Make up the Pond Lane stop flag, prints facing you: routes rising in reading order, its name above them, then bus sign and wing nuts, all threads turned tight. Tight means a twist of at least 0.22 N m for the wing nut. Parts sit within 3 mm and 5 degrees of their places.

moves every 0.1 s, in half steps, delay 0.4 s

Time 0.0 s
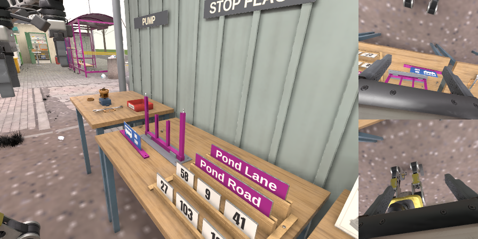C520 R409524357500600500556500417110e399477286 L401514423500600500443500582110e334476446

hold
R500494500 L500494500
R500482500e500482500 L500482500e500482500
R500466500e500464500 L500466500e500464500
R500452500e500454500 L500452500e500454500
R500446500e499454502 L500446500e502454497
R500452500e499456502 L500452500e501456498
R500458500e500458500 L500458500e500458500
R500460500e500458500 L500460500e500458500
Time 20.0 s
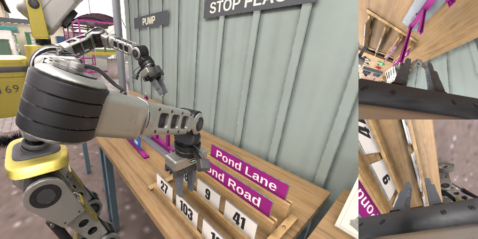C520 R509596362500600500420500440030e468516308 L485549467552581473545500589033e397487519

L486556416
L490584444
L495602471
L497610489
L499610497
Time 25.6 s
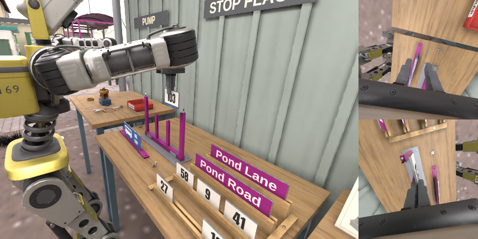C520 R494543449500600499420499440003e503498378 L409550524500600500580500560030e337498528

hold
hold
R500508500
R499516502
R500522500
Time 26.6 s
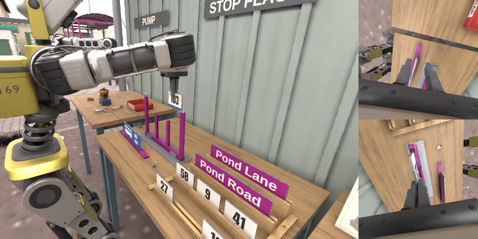C520 R498548456500600500420500440003e502501385 L409550524500600500580500560030e337498528

R500570500
R500574500
R500576500
R500574500
R500574500
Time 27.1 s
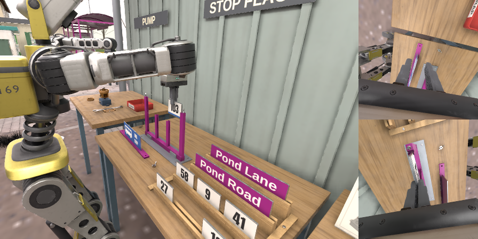C520 R498559456500600500420500440003e503506385 L409550524500600500580500560030e337498528

R500574500e500526504
R500576500 Le501494498
R500572500
R500568500 L500500500
R500560500
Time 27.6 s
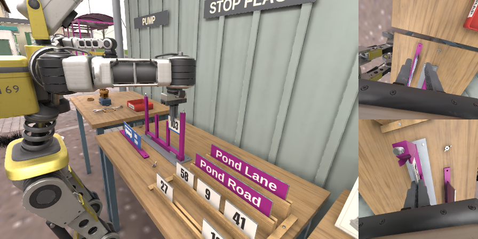C520 R498579456500600500420499440003e504515385 L409550524500600500580500560030e337498528

R500542500501498498500
R500526500
R500512500
hold
hold
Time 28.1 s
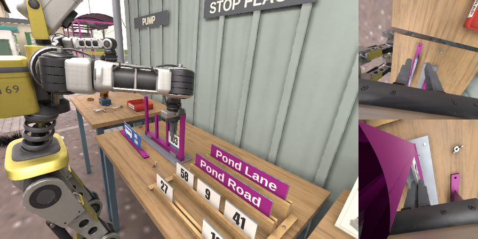C520 R498598456500600500420499440003e503523388 L409550524500600500580500560030e337497527

hold
R500500500500500500527
hold
hold
hold
R500492500
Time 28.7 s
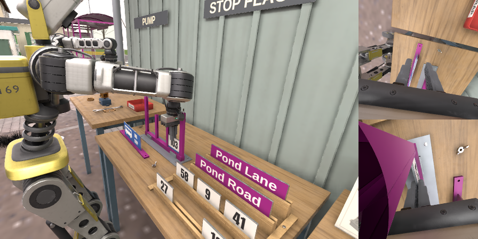C520 R498602456500600500420500439003e503525388 L409550524500600500580500560030e337497527

R500478500
R498458499
R493438493
R478430482
R455436466
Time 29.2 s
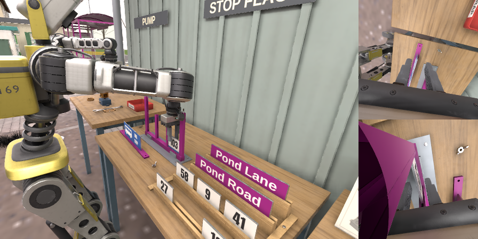C520 R498601456500600500421500439030e503525388 L409550524500600500580500560030e337497527

R444450446
R447462430
R471474417
R507486408499502502500
R536494407
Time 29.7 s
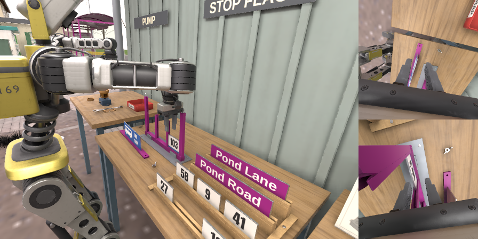C520 R493586453500600500421501439030e504517383 L409550524500600500580500560030e337497527

R551500409
R555502411
R556502413
R555504414e465496415
R555510414
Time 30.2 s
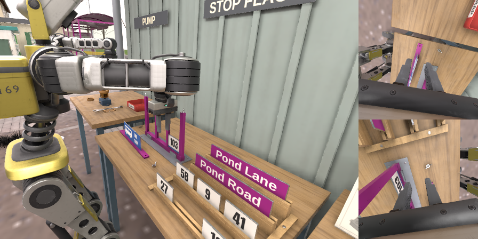C520 R489580431500600500420500440030e504514361 L409550524500600500580500560030e337497527

R548526426
R536548445
R523556467
R509548485
R502528497
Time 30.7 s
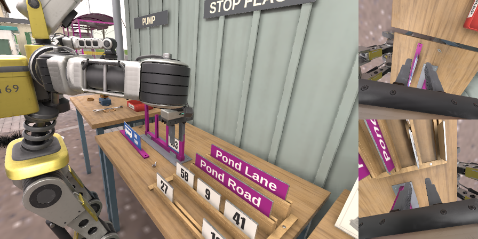C520 R504581407500600500420500440030e496515336 L409550524500600500580500560030e337497527

R500512500
hold
hold
hold
R500512500
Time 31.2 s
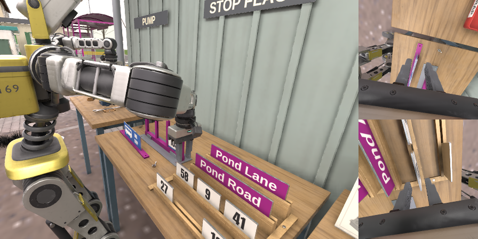C520 R509592399500600500420500440030e493517332 L409550524500600500580500560030e337497527

R500526500
R500538500
R500542500
R500540500
R499530502
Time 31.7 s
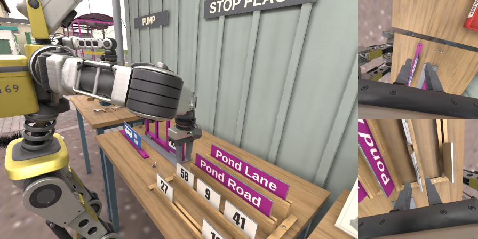C520 R509595399500600500420500440030e493518332 L409550524500600500580500560030e337497527

R500516500
R500506500
hold
R500500500500500500470
hold
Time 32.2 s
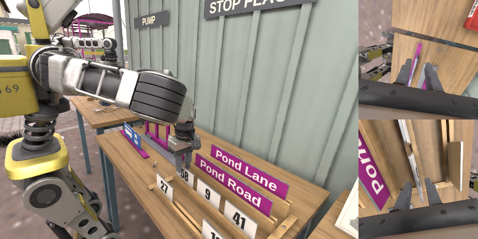C520 R509604399500600500420500440030e494520334 L409550524500600500580500560030e337497527

hold
hold
R500496500
R500484500
R499468502
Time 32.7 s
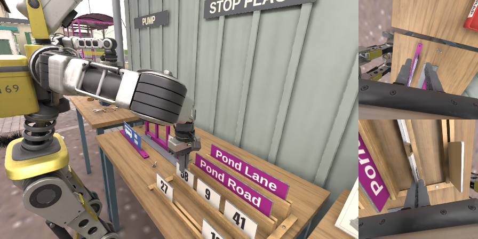C520 R509604399500600500420500440003e494521334 L409550524500600500580500560030e337497527

R500450500
R501430503
R496412510
R489404521e502474501 Le500502500
R480412544e515470526
R469428565e529474553
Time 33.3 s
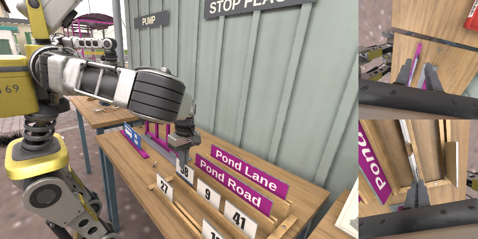C520 R509598399500600500420500440003e493519333 L409550524500600500580500560030e337497527

R460450584e537482574
R457464593e537484589
R456472598e533484595
R456474598e526482596
R455474597
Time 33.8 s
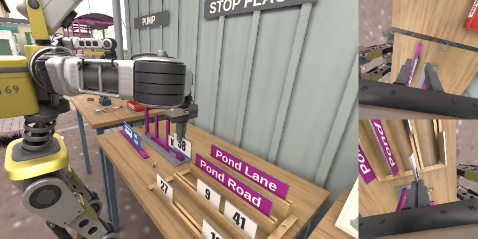C520 R505575408500600500420500440003e496513337 L409550524500600500580500560030e337497527

R455472597
R456474595
R456474595
R456474598
R457474596
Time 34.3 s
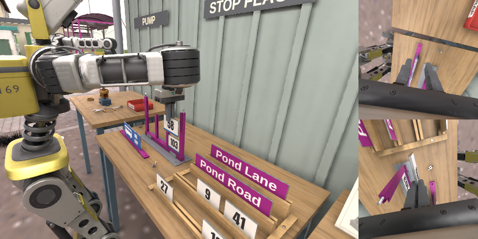C520 R493567434500600499420499440003e504508363 L409550524500600500580500560030e337497527

R463482590
R476492581e472488576
R494506567e476496558
R508518552e482510545
R515522540
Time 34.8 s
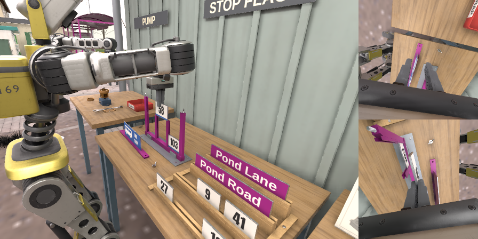C520 R481560459500600499420499440003e502505390 L409550524500600500580500560030e337497527

R515520528
R509512515
hold
hold
hold
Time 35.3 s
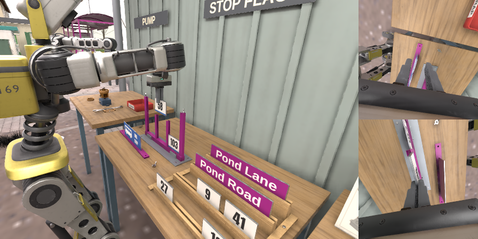C520 R480562476500600499420499440003e496505406 L409550524500600500580500560030e337497527

hold
R500508500
R500516500
R500522500
R499524502
R499524502
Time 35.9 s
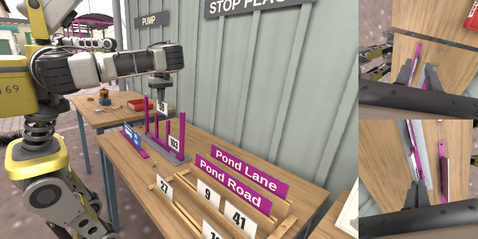C520 R481564478500600500420500440003e495506407 L409550524500600500580500560030e337497527

R500528500
R500540500
R500554500
R500566500
R500572500
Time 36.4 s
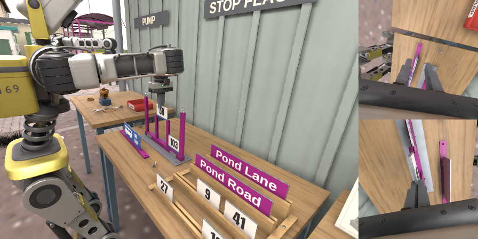C520 R481570478500600500420500440003e495509408 L409550524500600500580500560030e337497527

R500574500
R500574500
R500568500
R500558500
R500542500
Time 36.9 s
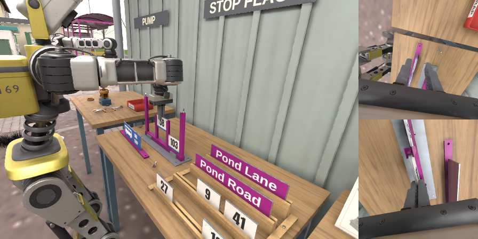C520 R481586478500600500420500440003e495517409 L409550524500600500580500560030e337497527

R500526500
R498512499
hold
hold
hold
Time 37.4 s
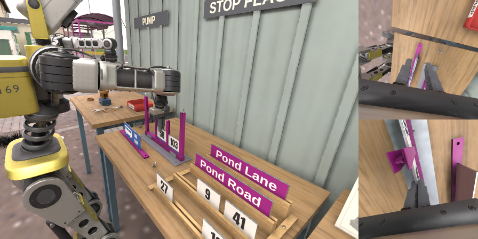C520 R481602478500600500420500440003e493526410 L409550524500600500580500560030e337497527

R502500501500500500527
hold
R500500500
hold
R500490500
R500474500
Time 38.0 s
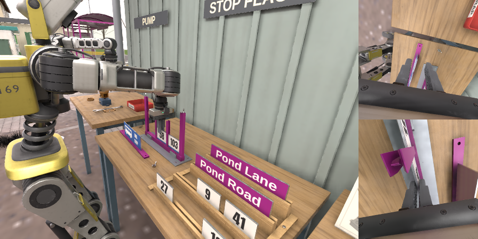C520 R481602478500600500420500440023e493526410 L409550524500600500580500560030e337497527

R495454497
R489434491
R471426478
R446436458
R437452435
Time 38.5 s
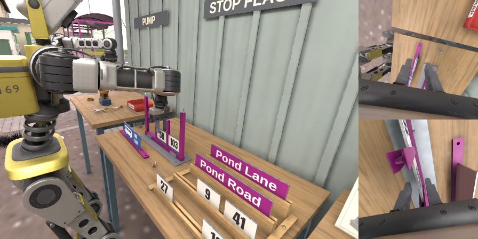C520 R481600478500600500420500440030e494525410 L409550524500600500580500560030e337497527

R448464416e524468449 Le500500500
R474478404
R504492394
R525502391
R536506393
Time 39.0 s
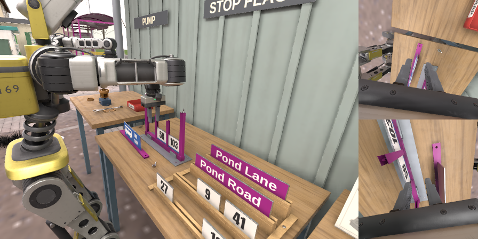C520 R471584470500600500420500440030e498516404 L409550524500600500580500560030e337497527

R537508394
R537506394
R537506394
R537506394
R537506394e463502374
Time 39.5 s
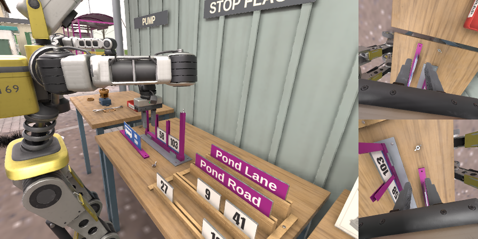C520 R471581445500600501420500440030e504513379 L409550524500600500580500560030e337497527

R537506394e450500375
R536506395
R536510395
R533526408
R526550427
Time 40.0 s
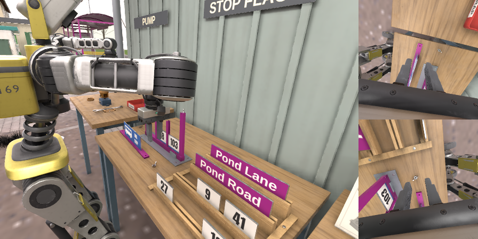C520 R482583414500600500420500440030e500514345 L409550524500600500580500560030e337497527

R518560452
R508552479
R501532494
R500514500
hold
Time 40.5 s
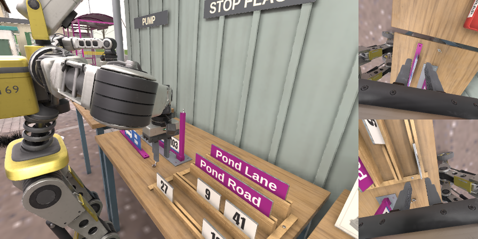C520 R490589389500600500420500440030e482517319 L409550524500600500580500560030e337497527

hold
hold
R500510500
R500524500
R500538500
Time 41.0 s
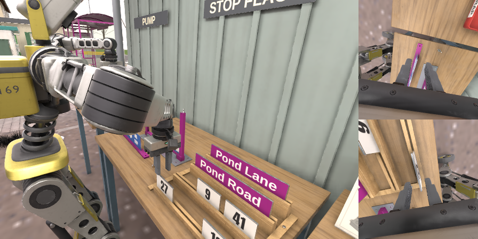C520 R491596386500600500420500440030e482518318 L409550524500600500580500560030e337497527

R500544500
R500540500
R500530500
R500518500
hold
hold
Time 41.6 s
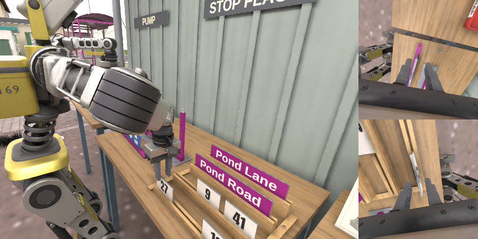C520 R491604386500600500420500440030e484519321 L409550524500600500580500560030e337497527

R500498500500500500470
hold
R500500500
hold
R500498500
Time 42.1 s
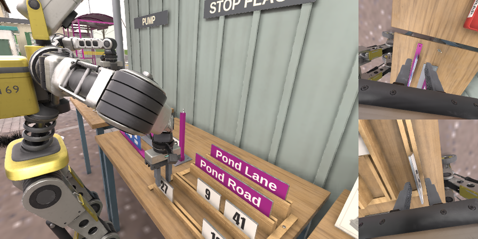C520 R491608386500600500420500440030e485519322 L409550524500600500580500560030e337497527

R500486500
R500468500
R500444500
R501424503
R501408510
R501398522
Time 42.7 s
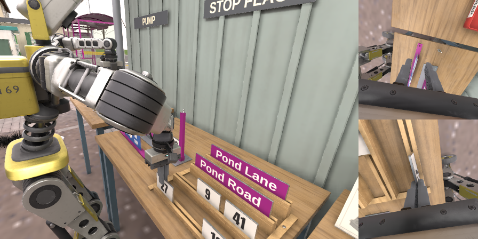C520 R491607386500600500420500440003e485519322 L409550524500600500580500560030e337497527

R500402542
R501412564e547476550
R502424584e562466576
R503434594e563464588
R502440595e555464597
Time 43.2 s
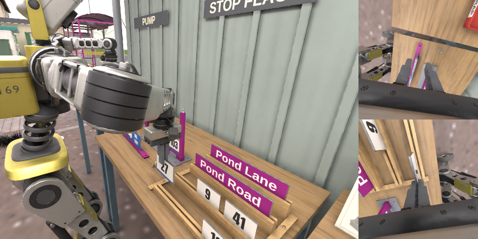C520 R492586388500600500420500440003e481517318 L409550524500600500580500560030e337497527

R501440597e545462598
R501440597e535460599
R501442597e526464598
R501442597e517462595
R501442597
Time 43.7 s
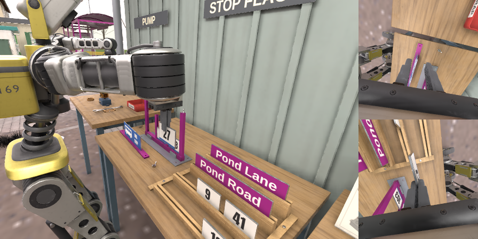C520 R492566409500600499420500440003e496509338 L409550524500600500580500560030e337497527

R503446594
R506456589
R513476574
R519494561
R521508546
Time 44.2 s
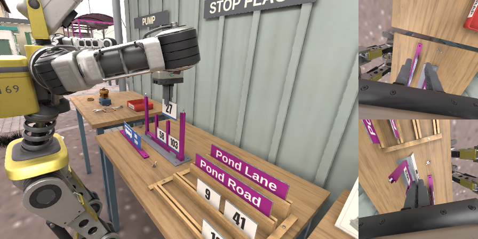C520 R493550435500600499420500440003e502498364 L409550524500600500580500560030e337497527

R517512534
R510508518
hold
hold
hold
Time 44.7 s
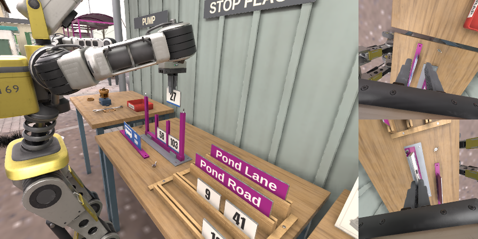C520 R496544454500600500420499440003e501495383 L409550524500600500580500560030e337497527

hold
R500508500
R500518500
R501524498
R501524498
R500526500
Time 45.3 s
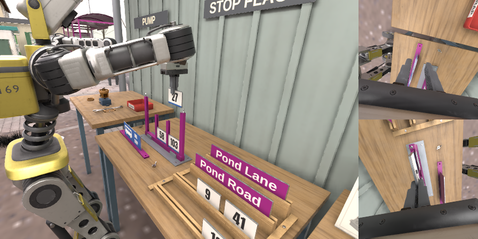C520 R498545456500600500420500440003e501496385 L409550524500600500580500560030e337497527

R500528500
R500540500
R500556500
R500568500
R500574500e503524502
